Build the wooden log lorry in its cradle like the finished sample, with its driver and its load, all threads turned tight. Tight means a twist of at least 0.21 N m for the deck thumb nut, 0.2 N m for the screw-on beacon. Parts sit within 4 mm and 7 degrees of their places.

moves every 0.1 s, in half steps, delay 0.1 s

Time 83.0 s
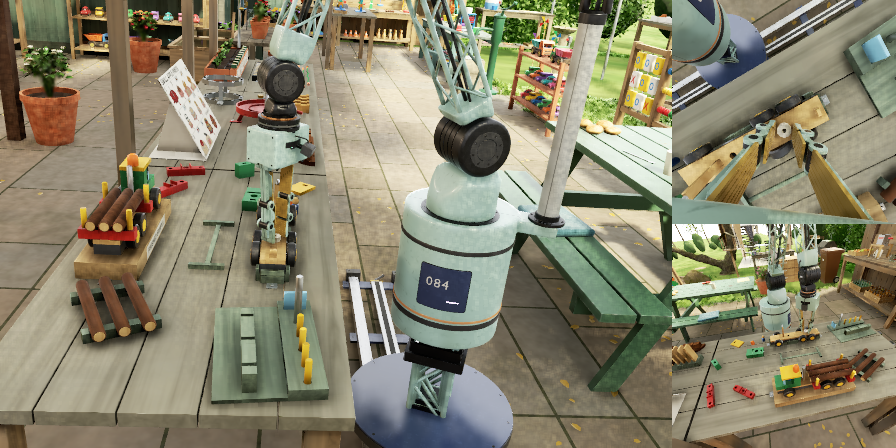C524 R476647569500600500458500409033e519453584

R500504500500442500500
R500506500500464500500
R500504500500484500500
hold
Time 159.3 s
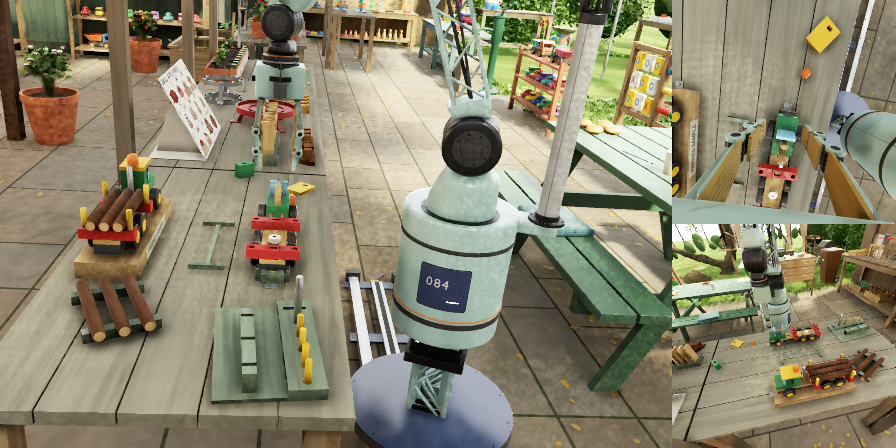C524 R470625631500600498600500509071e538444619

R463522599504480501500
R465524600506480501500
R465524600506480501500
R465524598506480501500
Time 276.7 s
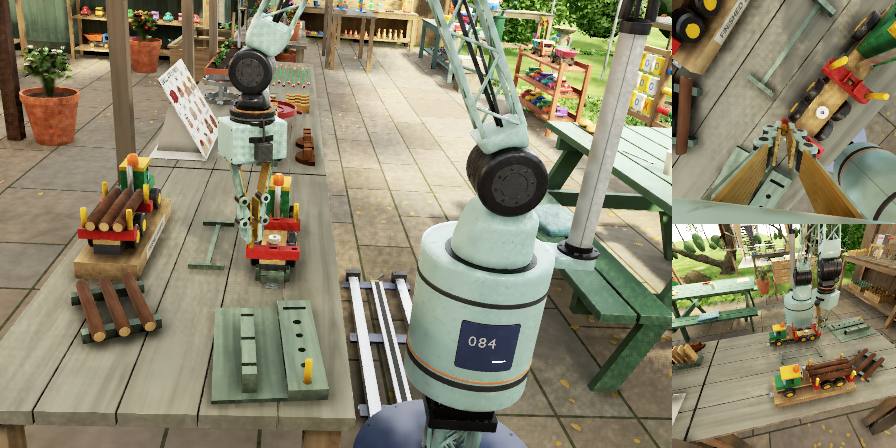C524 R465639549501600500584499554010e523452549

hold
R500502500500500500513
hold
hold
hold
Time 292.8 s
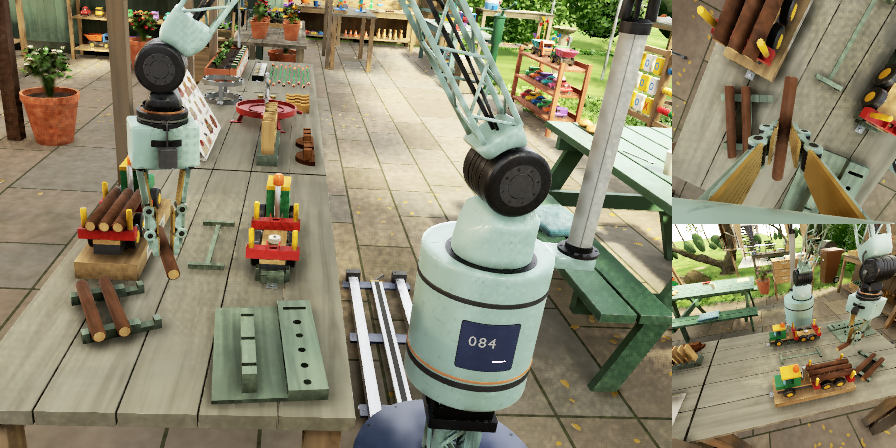C524 R430633523498600499594502535022e509460535

R580474568503516496500
R581480571503516496500
R581486571503516494500
R581490573503516494500
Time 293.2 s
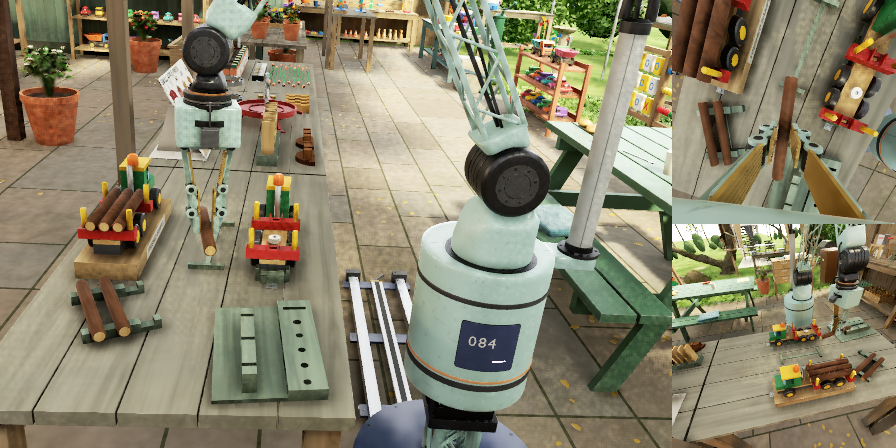C524 R446629537498600499597502525022e520454542

R581490571503516494500
R581490571505516497500
R581490571505516497500
R580492568503514496500
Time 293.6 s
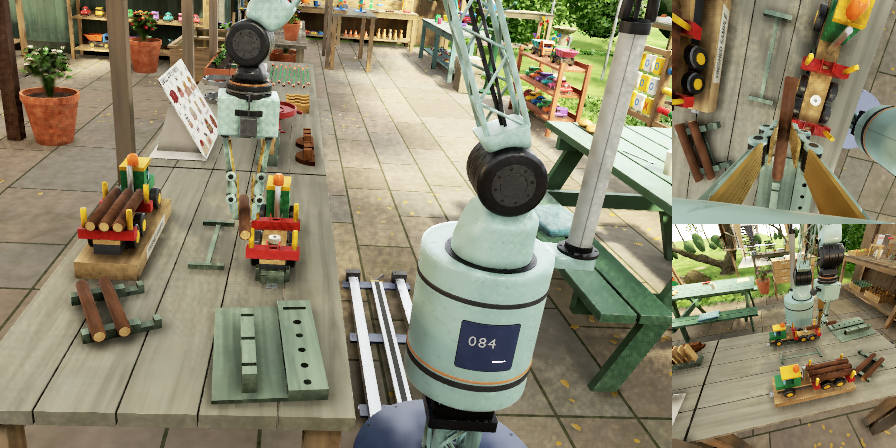C524 R463627552498600499599502513022e533448549

R572494563503512494500
R560496553505510495500
R548502541505506495500
R533508530
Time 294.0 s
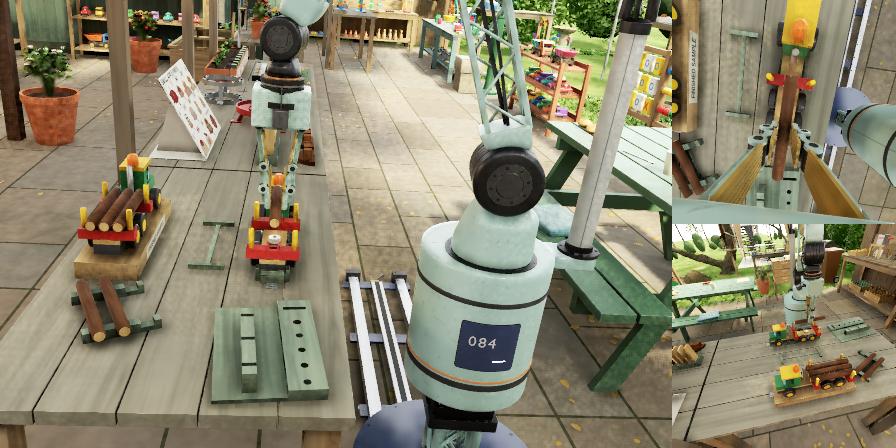C524 R478625565499600499600501505022e544444555

R525512522
R516512515502500498500
R509512508
R504512503
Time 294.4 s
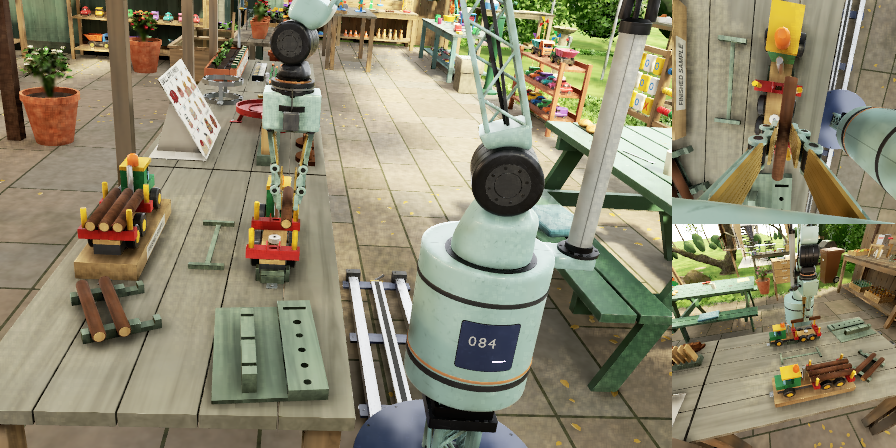C524 R483628569500600500600500505022e545444557

R502510502
hold
hold
hold
R500514500
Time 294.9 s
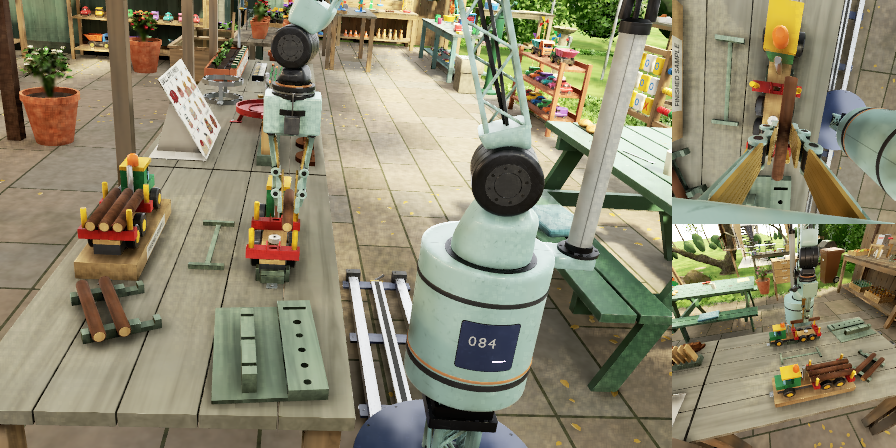C524 R483629569500600500600500504022e543444557

R500528502
R500532502
R500530500
R500530500
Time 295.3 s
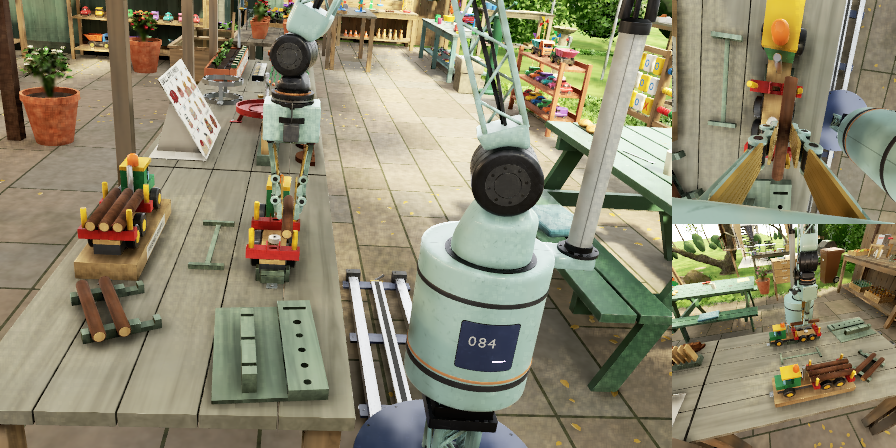C524 R483634569501600500600499505022e538446559

R500530500
R502524500
R500518500
R500510500
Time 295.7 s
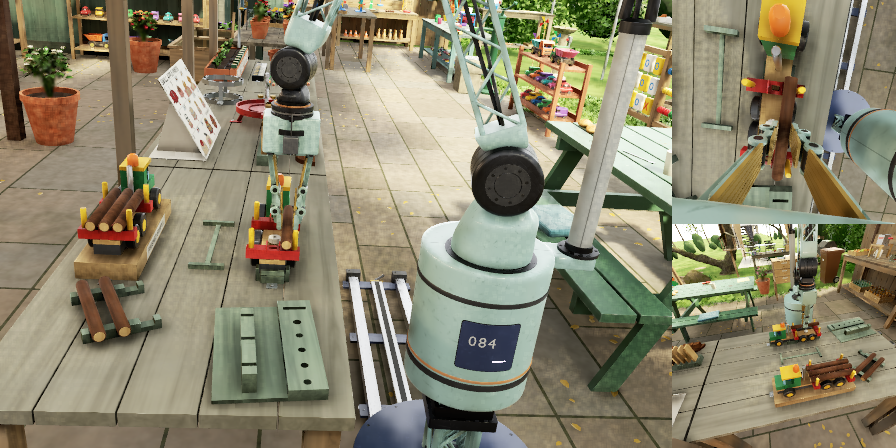C524 R483641569500600500600500504022e531449560

hold
hold
hold
hold
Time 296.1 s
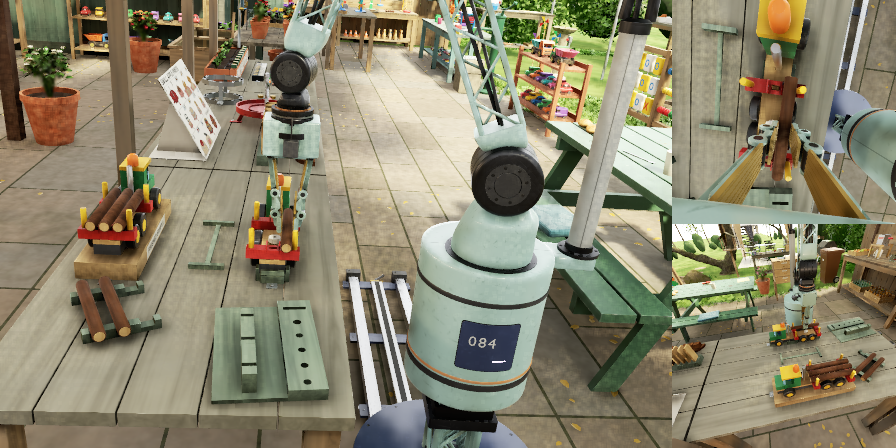C524 R483642569500600500600500505022e530449560

hold
hold
R500500500500500500510
R500500500500500500508
hold
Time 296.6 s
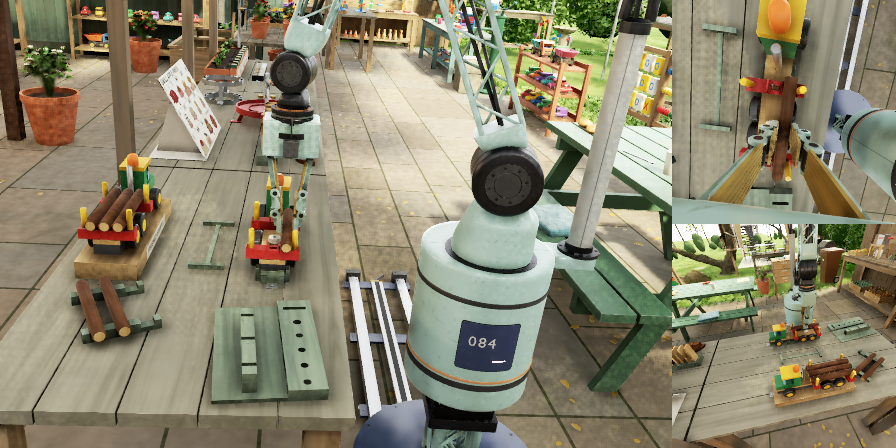C524 R483642569500600500600500504023e530449560

hold
R500490500
R500474500
R495456495
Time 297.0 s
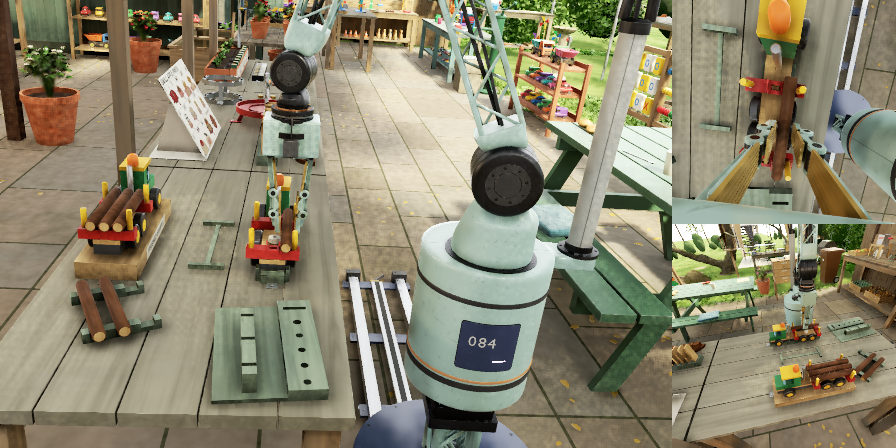C524 R483641569500600500600500504030e531449560

R484440487
R466440472500496498500
R445456454500490500500
R427478439500486500500
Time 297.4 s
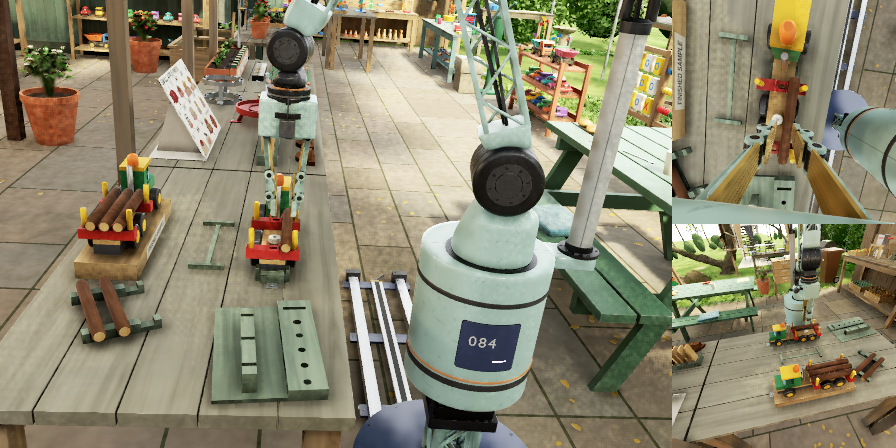C524 R479629566500600501600500506030e541445556

R420494434498486500500
R414506431498486500500
R416512431496486499500
R419516429496484501500
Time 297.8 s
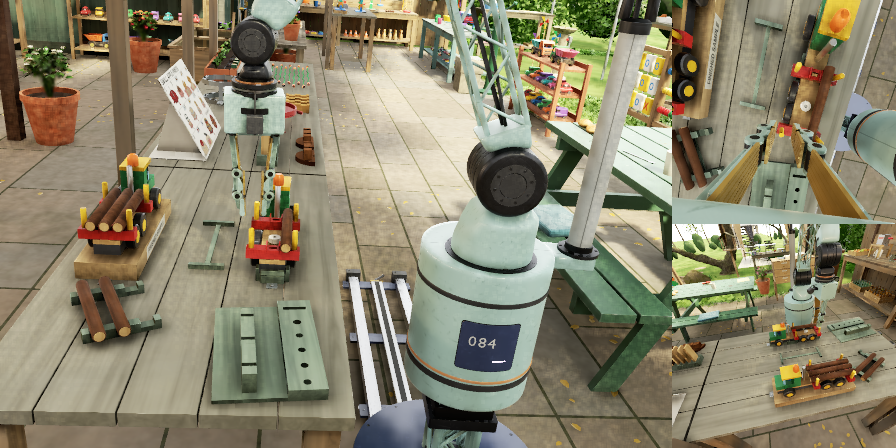C524 R463627553501600502599499516030e533448549

R416520431495484503500
R419522429495486503500
R417522429497486504500
R416520431497486504500
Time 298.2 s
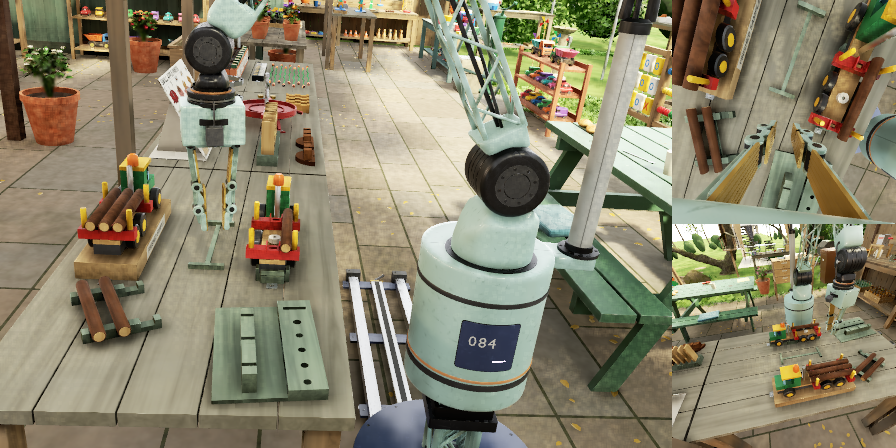C524 R443630536502600502596498528030e515457540

R416520431495486503500
R418522431495486503500
R419524429495484503500
R420526432497484504500
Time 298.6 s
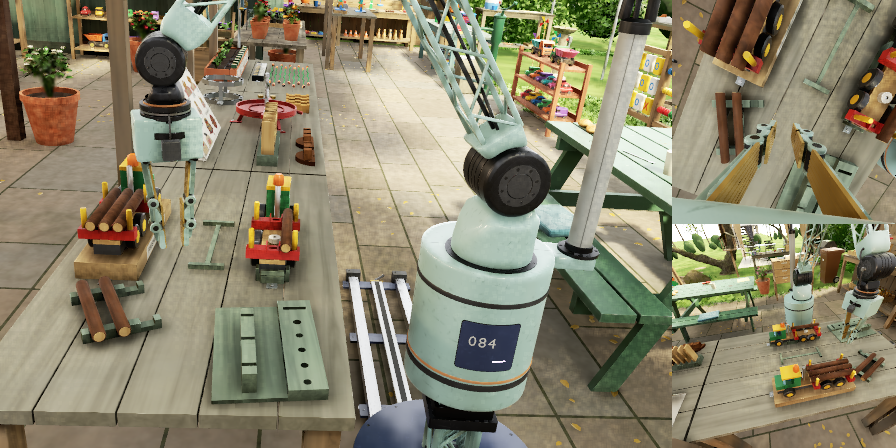C524 R427634523502600502593498537030e505463534

R424530436497486506500
R434534444497490506500
R448538459497494504500
R463538469497496504500
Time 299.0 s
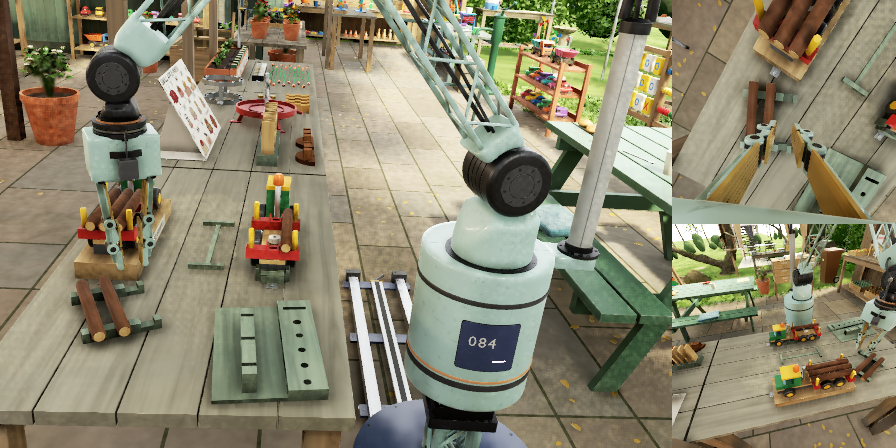C524 R411639510502600502589498546030e493473526

R477534480
R488528490
R493522495
R496516497
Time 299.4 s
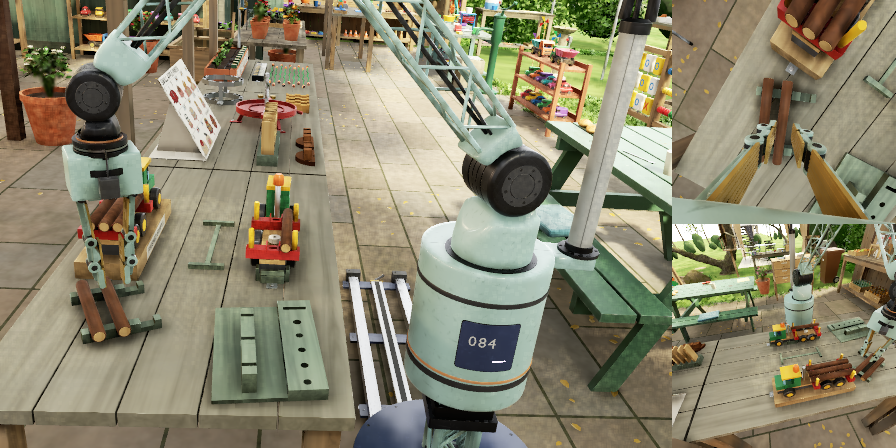C524 R405646505501600501588499547030e487479523

R498512498
R500508500
hold
hold
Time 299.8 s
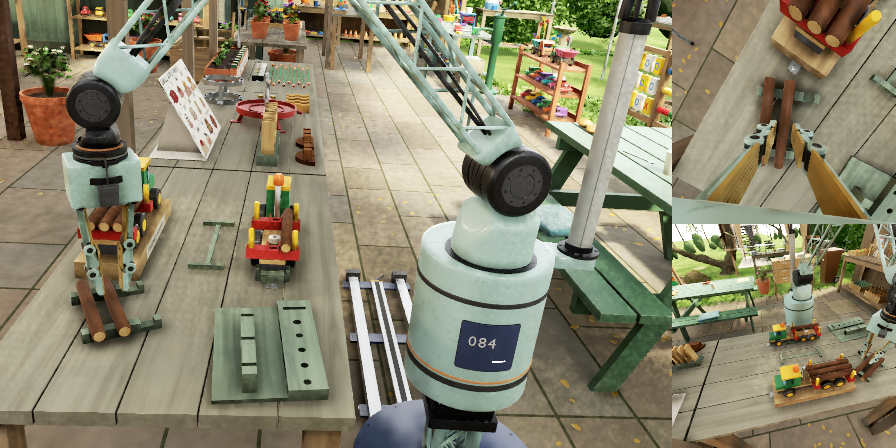C524 R405649504500600501588500547030e485480523

hold
hold
R500514498
R502528498
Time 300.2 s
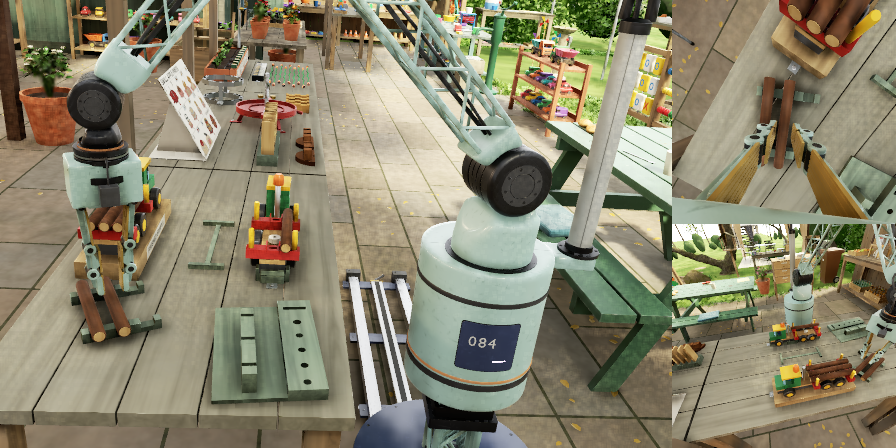C524 R405649504500600500588500547030e485480523

R500536498
R500532500
R500528500
R500518500
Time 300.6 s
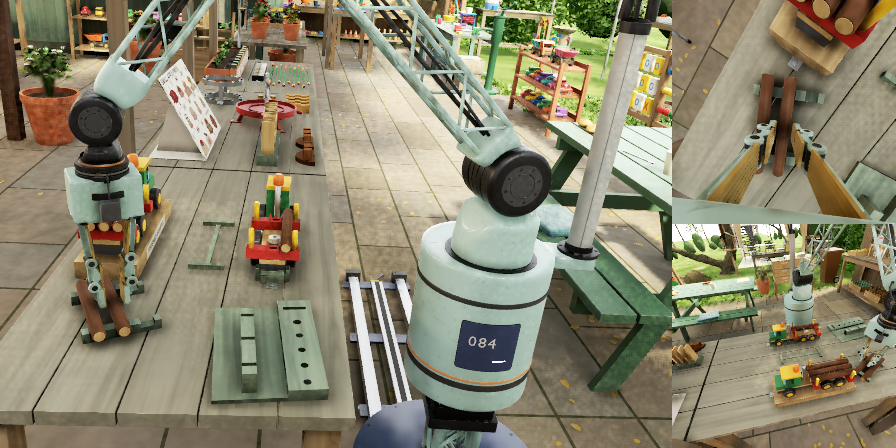C524 R405657504500600501588499547030e481485522

R500508500
hold
hold
R500500500498500500469
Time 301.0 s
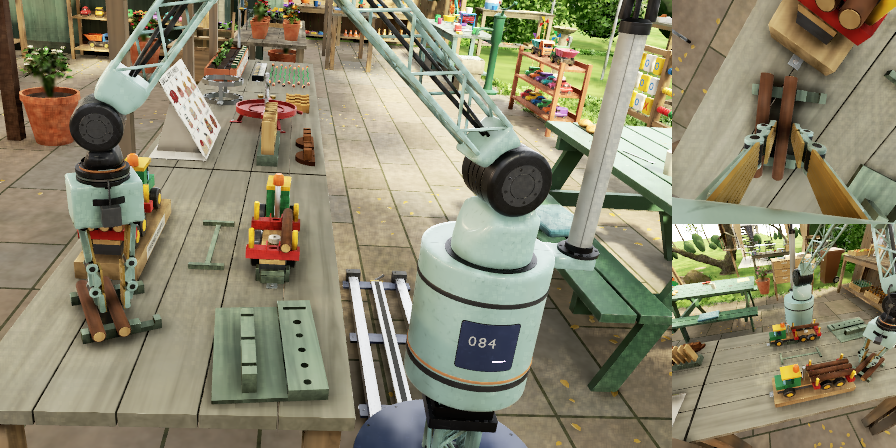C524 R405658504500600500588500547030e481485521

hold
hold
hold
hold
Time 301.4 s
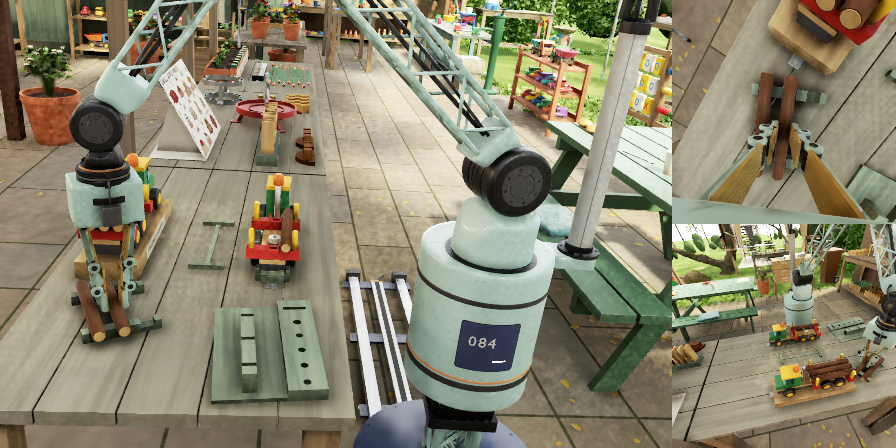C524 R405658504500600500588500547022e481485522

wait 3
R500482500
R502462500
R504436503
R509424508501502496500
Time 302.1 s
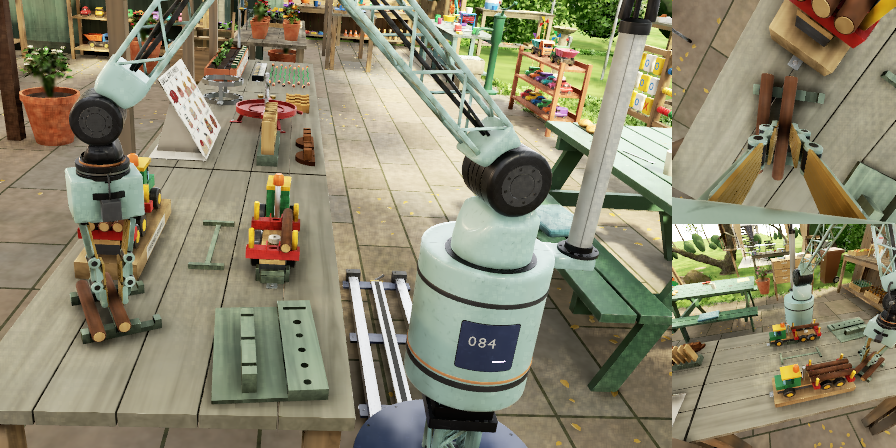C524 R405654504500600500588500547022e483483522

R528424525502506490500
R545434544503510484500
R561448559502512478500
R570462567502514474500
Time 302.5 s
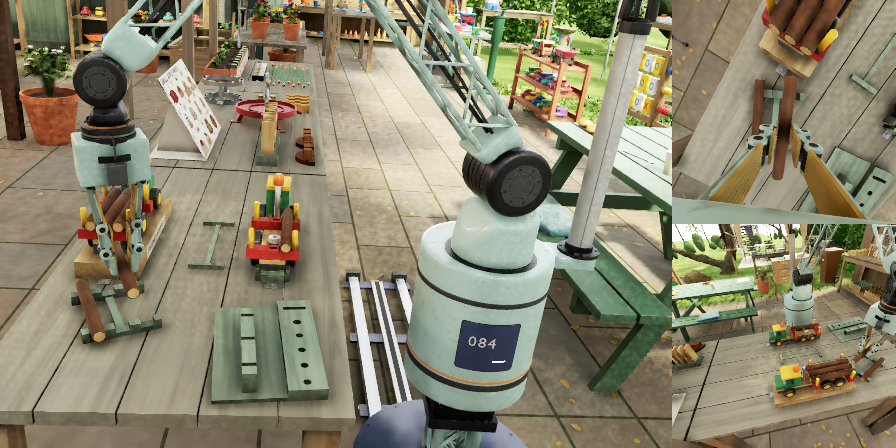C524 R411639509504600500590496544022e492474527

R575474572505516472500
R577482574505516472500
R579486574507514473500
R579490574509514473500
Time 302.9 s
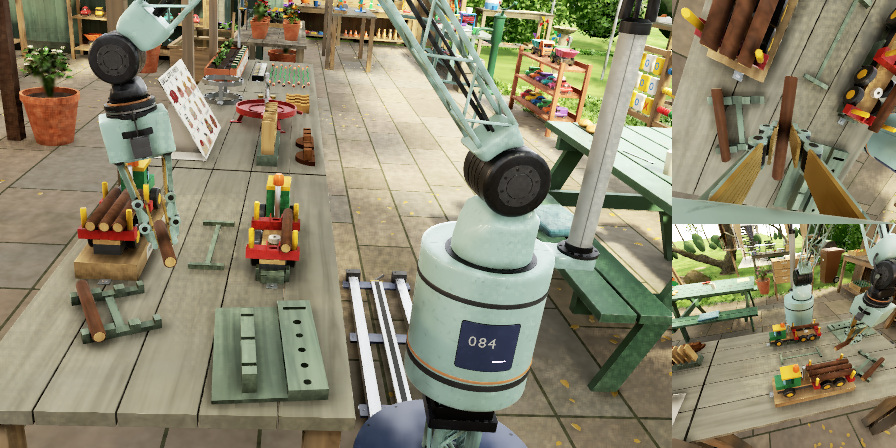C524 R427632524521598500592481533022e496470536

R579492574509514471500
R579492574509514471500
R579492574509514471500
R579494574511514473500
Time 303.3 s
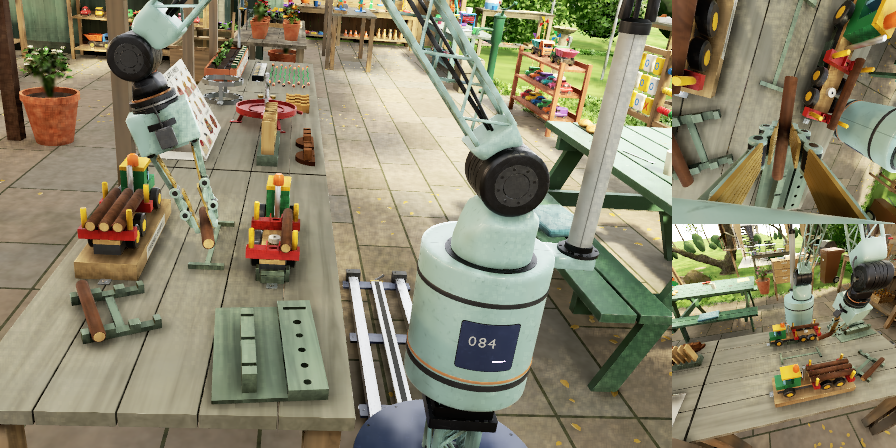C524 R443629540538593500590463522022e496469544

R578494576511512473500
R579492574513512474500
R573494569512510476500
R567498562510508477500
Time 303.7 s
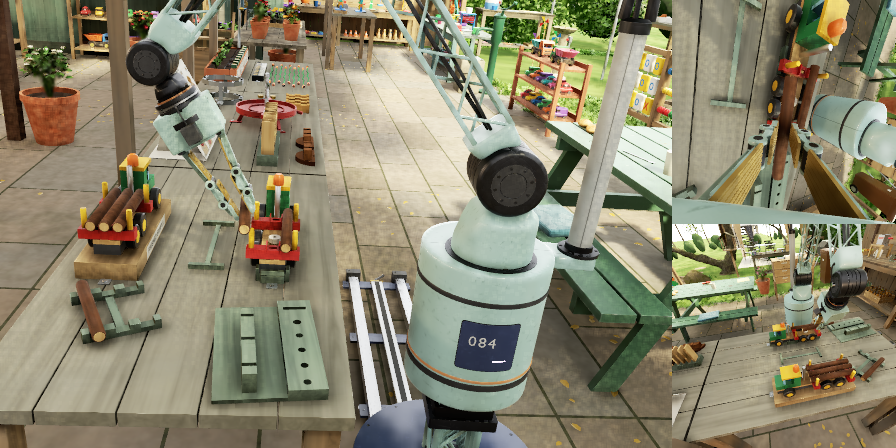C524 R460628557553585501584447510022e496469552

R554512552509506483500
R540524539506502489500
R521528522
R509530508
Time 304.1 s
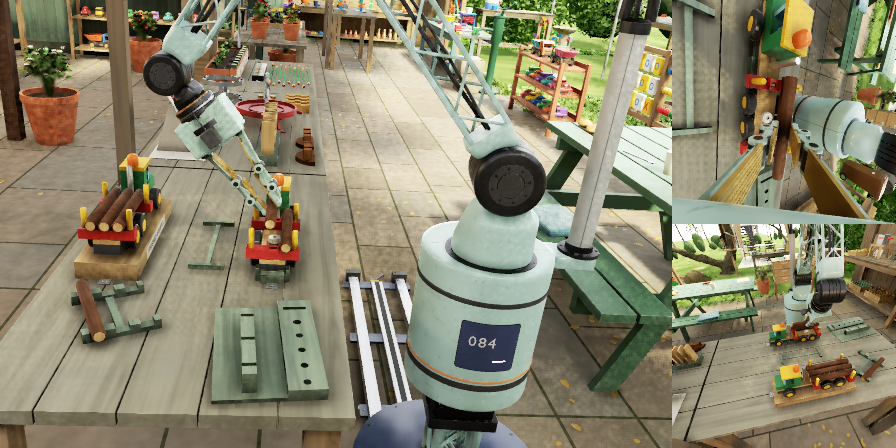C524 R472630568562578501578438503022e493471559

R502526500
R500520500
R498512500
R500508500
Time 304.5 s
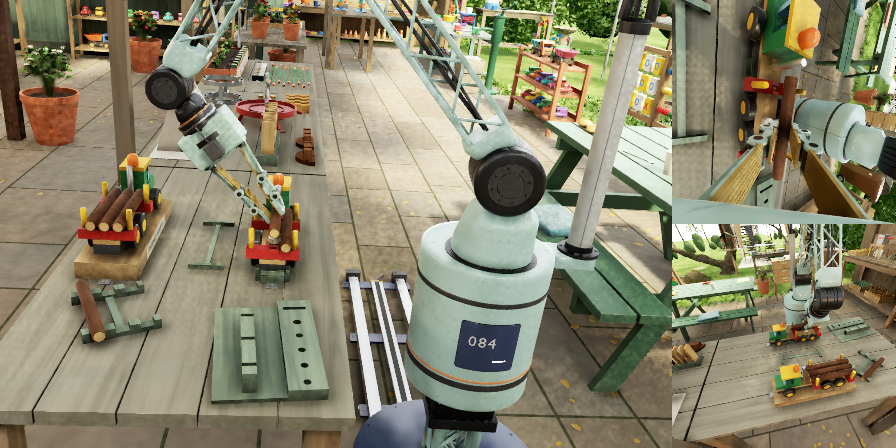C524 R473635569563578503577437503022e489475559

R500504500
hold
hold
R498510500
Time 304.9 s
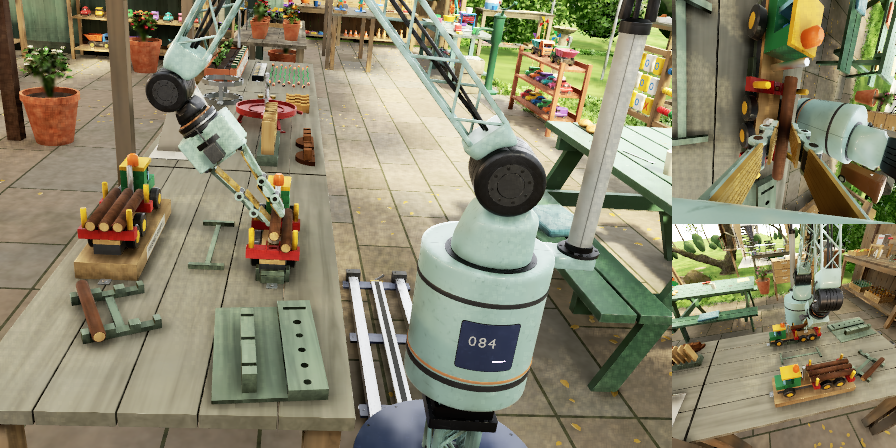C524 R473636569563578503578437503022e489475559

R498520500
R498524500
R500522500
R500518500
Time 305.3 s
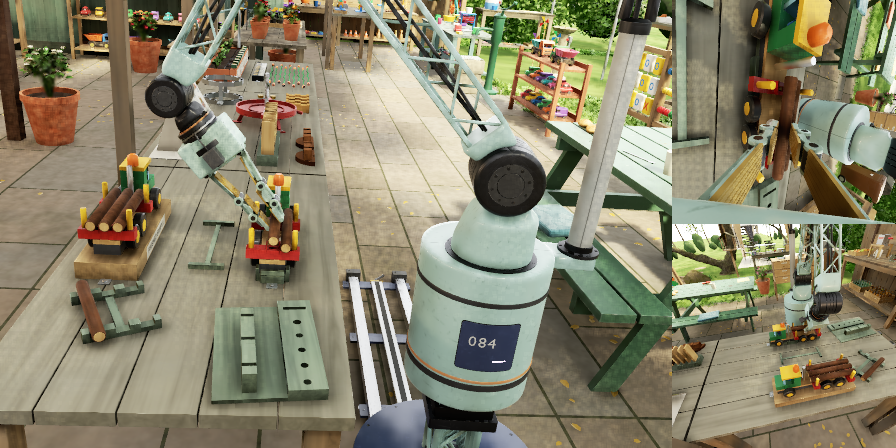C524 R473640569563578503577437503022e486477559

R500514500
R500508500
hold
hold
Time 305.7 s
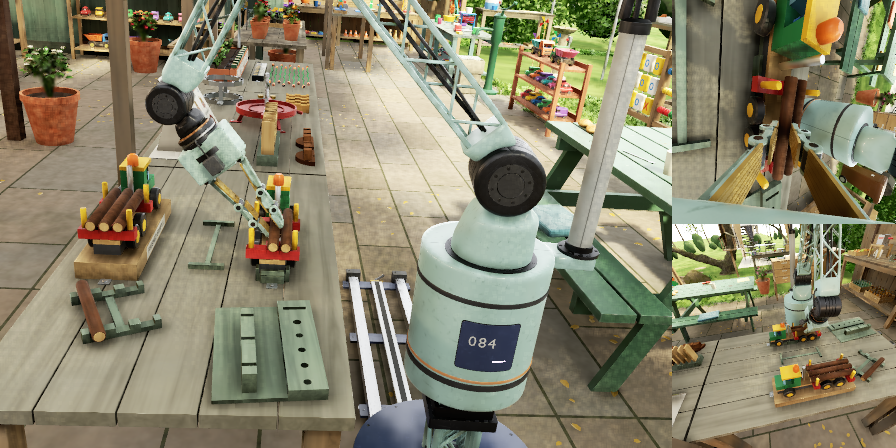C524 R473643569563578503578437503022e485479560

hold
R500500500500500500510
R500500500500500500508
hold
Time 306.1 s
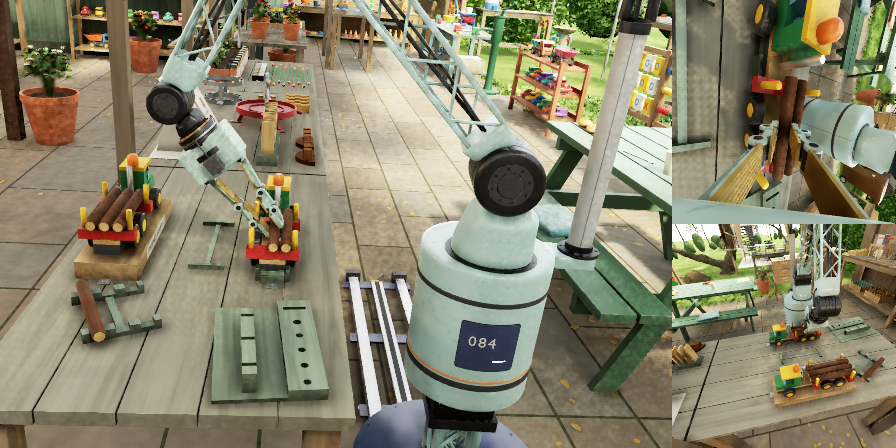C524 R473643569563578503578437503022e485479560

hold
R498498500
R490488500
R482474499
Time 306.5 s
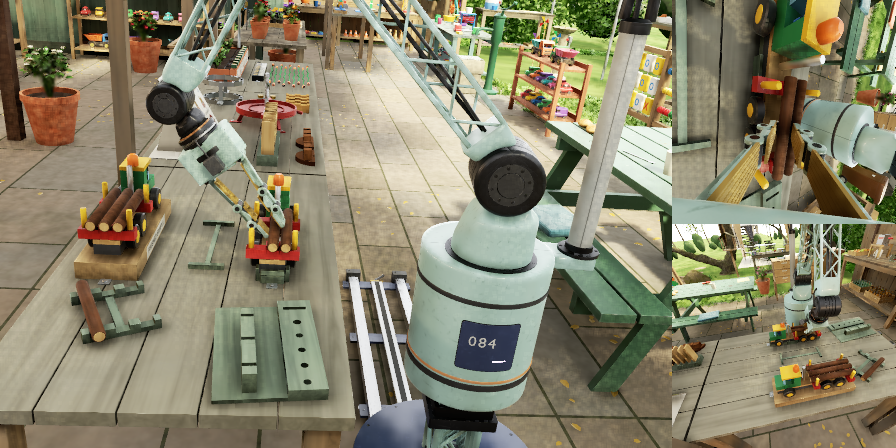C524 R473643569563578503578437503030e485479560

R478464496
R477460490
R462462471497496506500
R446468450494494511500
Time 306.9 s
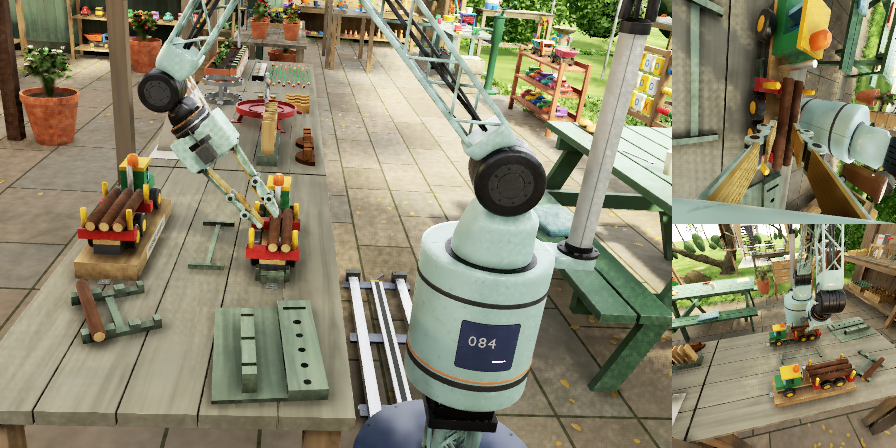C524 R468636568562578503578438503030e488476558

R434482436493492515500
R423498428492488521500
R420506423490488523500
R421510426490488523500
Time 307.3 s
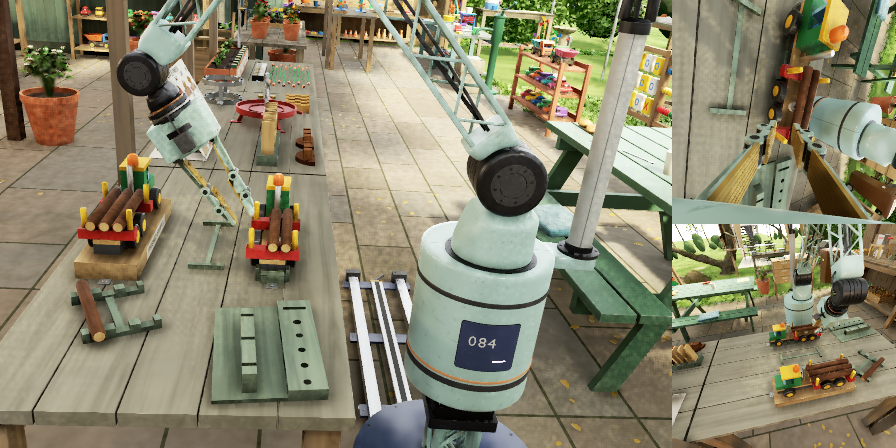C524 R454631555553585503584447511030e490474550

R419514427490488525500
R422512424489486527500
R419510425491486527500
R419512425491486527500
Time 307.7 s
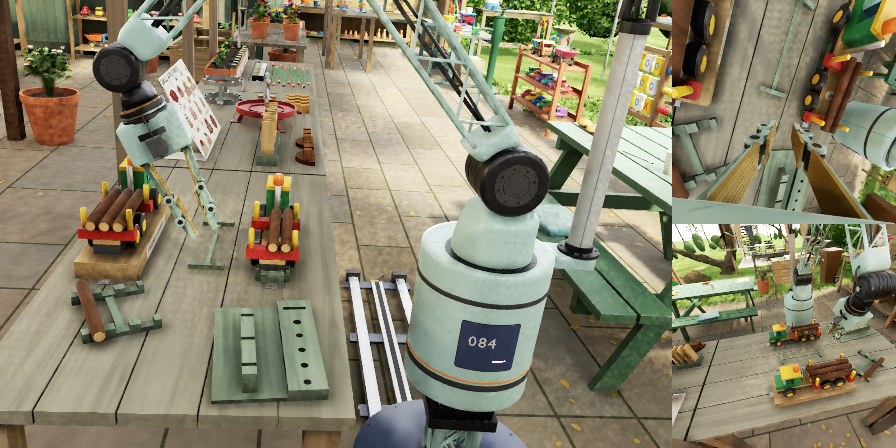C524 R437634539539592503589462523030e490474541

R419512425491486527500
R419512425491486527500
R419512425493486527500
R419514425493486527500
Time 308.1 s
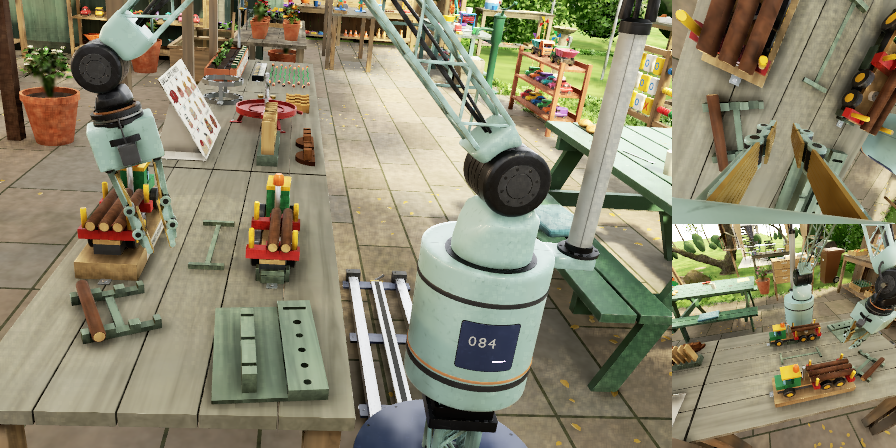C524 R420636522522597502591478535030e489476533

R423518428494486525500
R428522433496486526500
R440528445497490520500
R454530458496494513500
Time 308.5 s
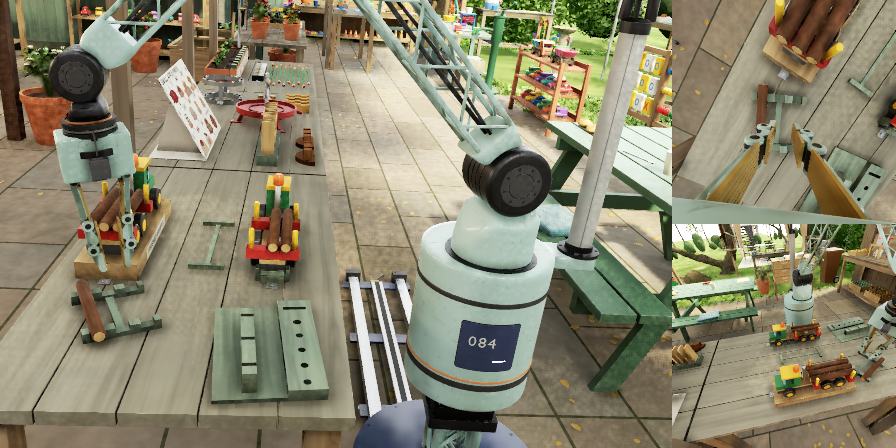C524 R403639507507600502589493545030e486479525

R468532472496498510500
R483530483
R490524490
R494518497
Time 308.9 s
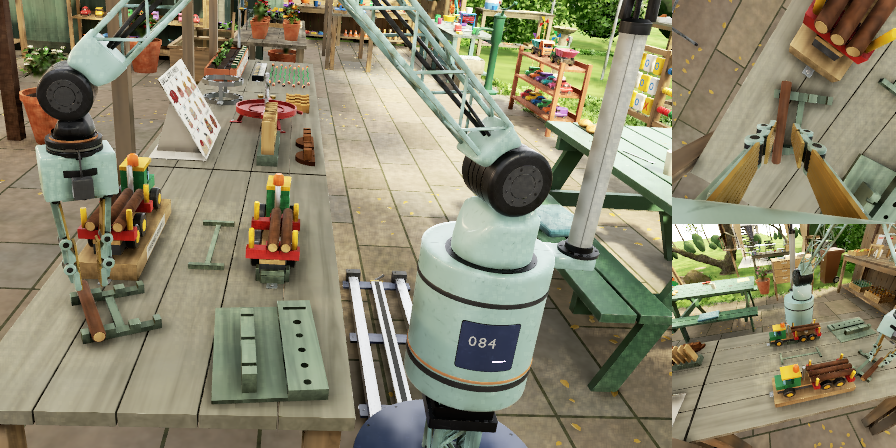C524 R396646500501600501588499547030e482484520

R498512500
R498510500
R500506500
hold
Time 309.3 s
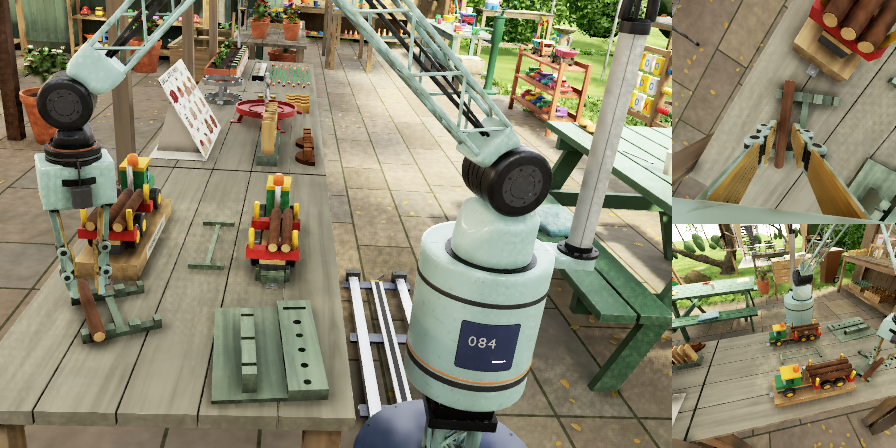C524 R395649499500600500588500547030e480486520

hold
hold
R502514498
R503528496
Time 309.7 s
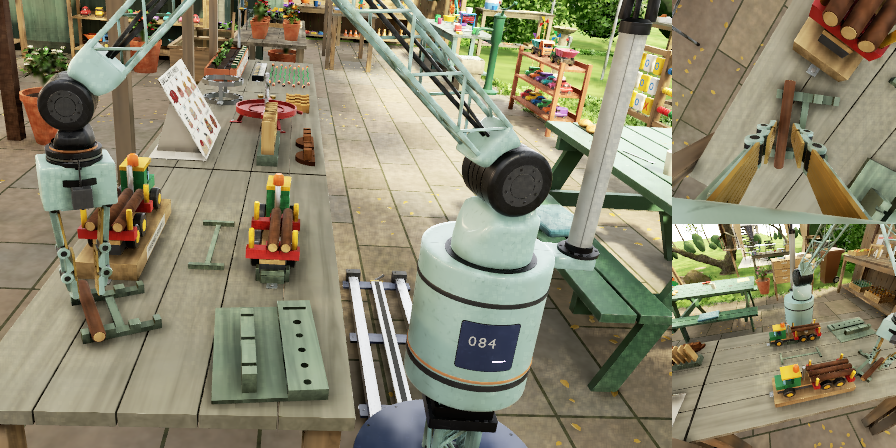C524 R395649499500600500588500547030e481486520

R502536498
R502534500
R500526500
R498520500
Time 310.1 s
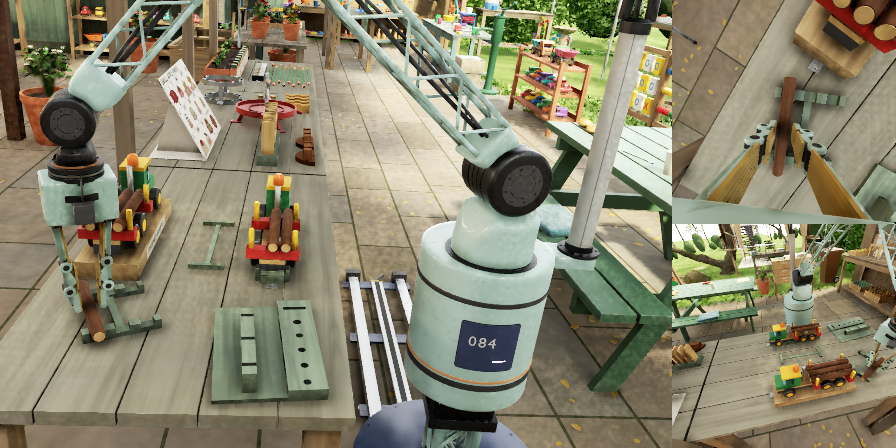C524 R396657499500600500588500547030e477490519

R500510500
hold
hold
R500498500500500500469
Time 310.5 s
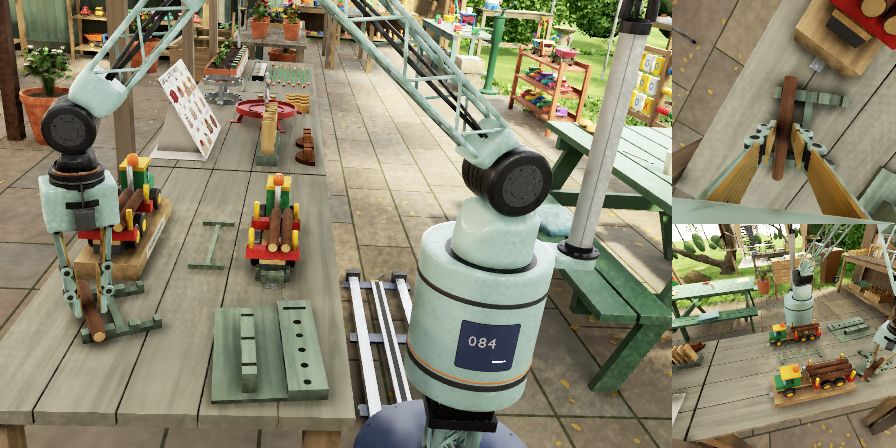C524 R396658499500600500588500547030e476490519

hold
hold
hold
hold
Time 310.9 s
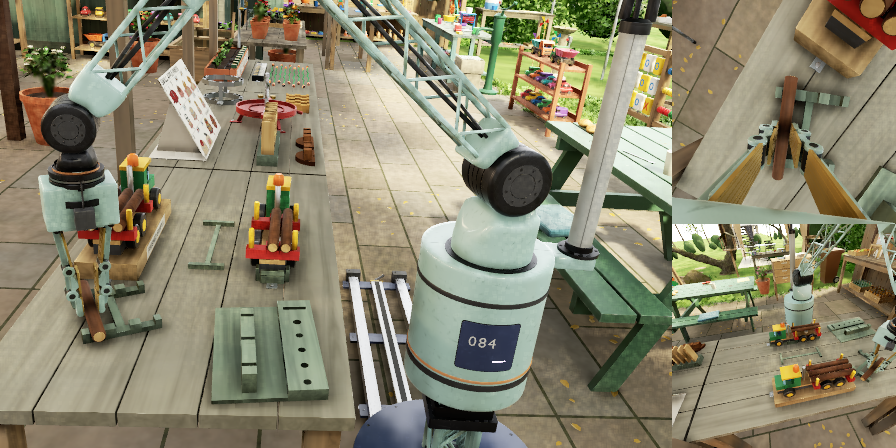C524 R396658499500600500588500547022e477490519

hold
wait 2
R500484500
R500462500
R500432500
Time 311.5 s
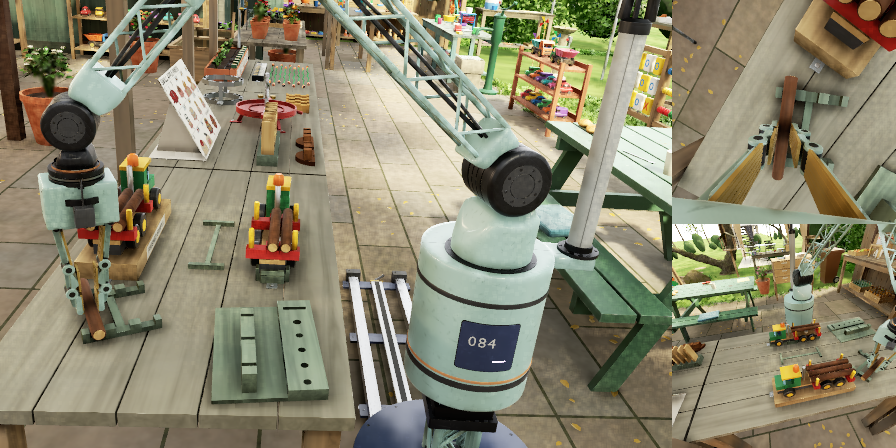C524 R396656499500600500588500547022e477489519

R500410500
R506396503501500496500
R509396508501504492500
R521402522500508486500
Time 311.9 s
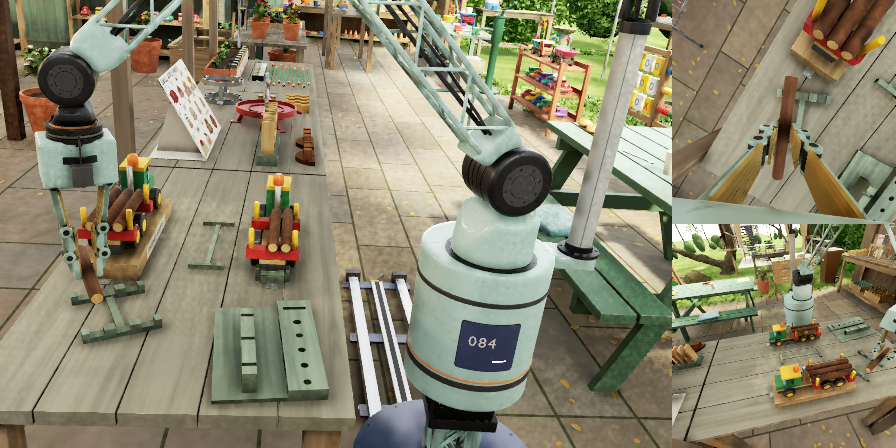C524 R396636499500600500588500547022e486480521

R535414534501510480500
R548432551502514478500
R562450563504514476500
R573468573504514474500
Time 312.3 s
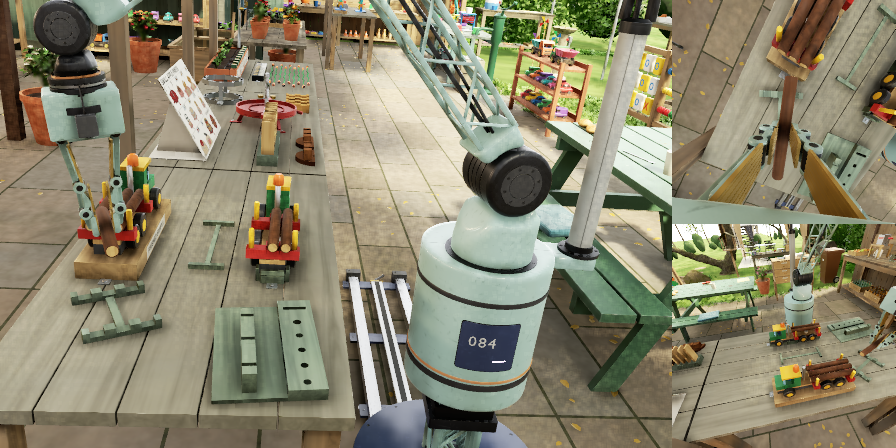C524 R405619508512599500591489539022e493473527

R578482576504514474500
R578496578507514473500
R580504578507514473500
R578514578509514473500
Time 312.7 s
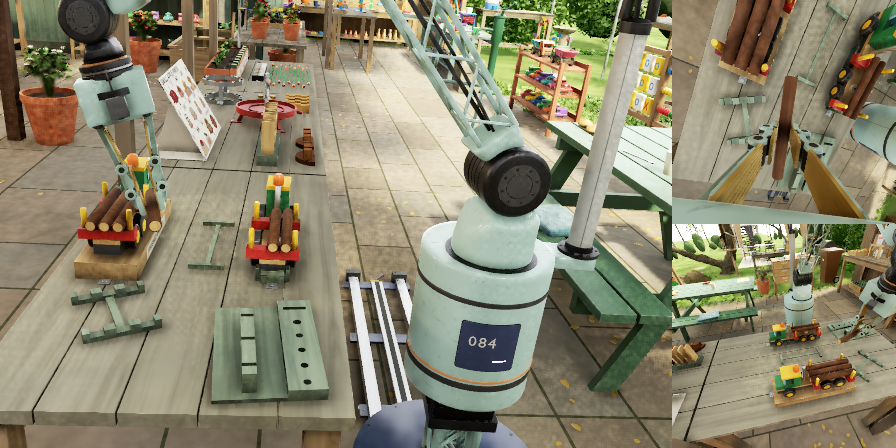C524 R421615524528596500592474529022e496469535

R580518578509514473500
R578520578510512475500
R580520578510512475500
R580520578510512475500
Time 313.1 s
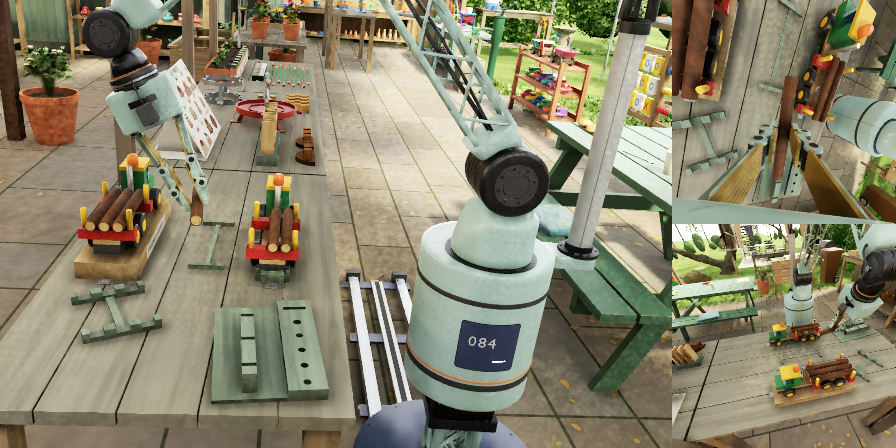C524 R438619541543590501589457518022e495470543

R578522578510512475500
R576520576510510475500
R571518573512508478500
R561520561509506483500
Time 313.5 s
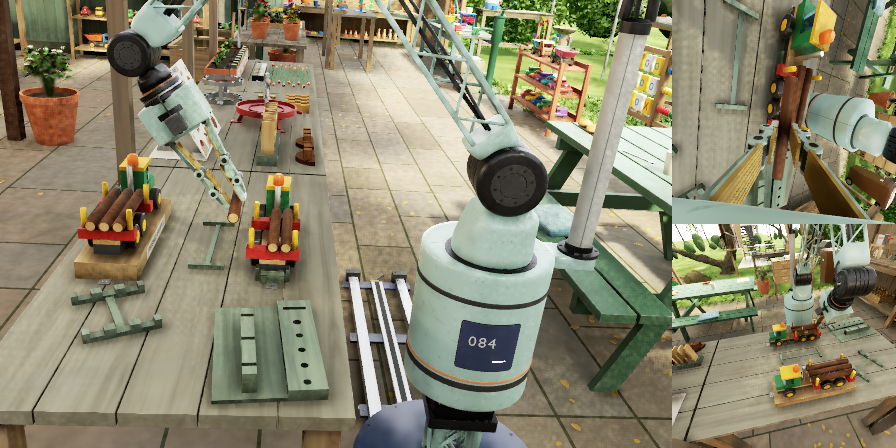C524 R455623557557582501582443507022e493471552

R549522547506502489500
R535522534
R523522522505500497500
R514518515
